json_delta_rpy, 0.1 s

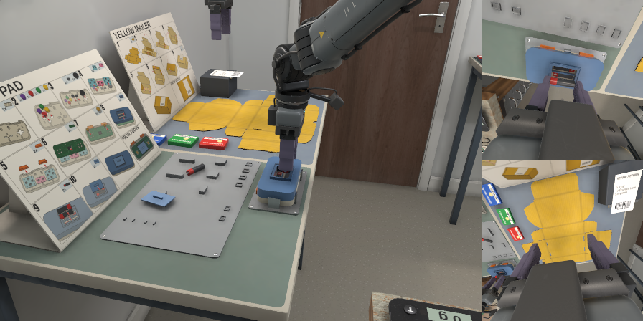R 370 -268 257, 0 0 -100, 0 -100 0, 94. L 97 172 76, 1 0 -100, 0 -100 0, 48. Base. Camera 9 964 470, 21 -87 -45, -97 -24 0

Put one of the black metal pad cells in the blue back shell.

{"left": {"position": {"x": 0.1, "y": 0.0, "z": -0.8}, "grip": 0.45}}
